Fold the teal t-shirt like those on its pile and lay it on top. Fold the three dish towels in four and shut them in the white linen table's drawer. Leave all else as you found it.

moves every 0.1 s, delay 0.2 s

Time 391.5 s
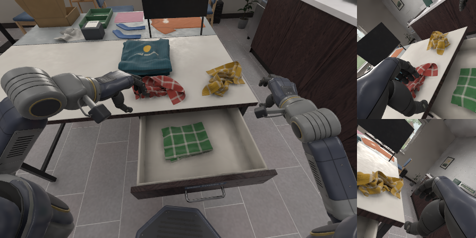C553 R577595352504581558506441581062t515509624i521586625m504585625r487586622l472588609e605614244 L467583331519594529449535421052t515487624i521420625m504419625r487419622l472417610e386592272 E505552

R479496500496499500500t500502500r500498500l500499500 L490497499
R467495502494499500500t500501500i500498500m500499500 L484497500500501500500
R458494504492499501500t500502500i500498500m500497500r500498500l500498500e503482546 L480497500
R455494505491498501500t501505500i500497500m500499500e500477551 L478496499500501500500
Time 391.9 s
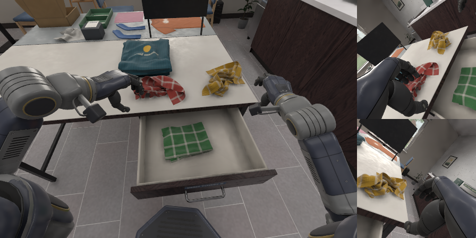C553 R571595353504583555506445583061t515509624i521585625m504585625r487585622l472587609e605612248 L464582331519594529449535422052t515487624i521420625m504419625r487419622l472417610e386592270 E505552

R456496505491498500500t500502500m500497500r500498500l500498500e494478551 L479496499
R457497505491498500500t500506500i500496500e488479550 L480497499500501500500
R457497506491498501500t500501500i500498500m500497500r500497500l500498500e483479547 L480498499
R458498507491498501500t500505500i500497500m500499500 L480498500500501500500
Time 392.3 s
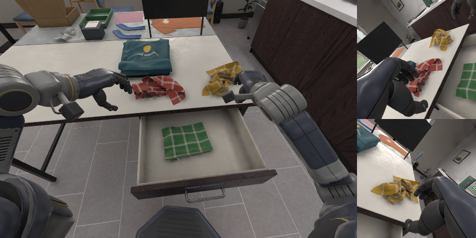C553 R552593355502590543504457590055t515513624i521582625m504583625r487583622l472585609e605604270 L455581331519594529447535422052t515487624i521420625m504419625r487419622l472417610e385594263 E505552

R459499507491499500500t500498500i501500500m500499500 L481498499
R459501508490500500500t500498500 L482499499499501500500
R460503509490500501500i500501500e469482532 L482500499500502500500
R460508510490500501500e468484527 L482500500500502500500
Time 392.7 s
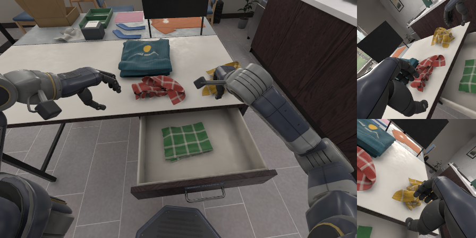C553 R533593357501596530502470596050t515515624i521579625m504581625r487581622l472583609e595595289 L446580331520594529446535423052t515487624i521420625m504419625r487419622l472417610e385596257 E505552

R461511511490501500500e466488523 L483499500
R462515512490501500500e464491519 L483499499500501500500
R462518512490501501500e465493515 L483499499500502501500
R462521513491501501500e464493513 L484499499
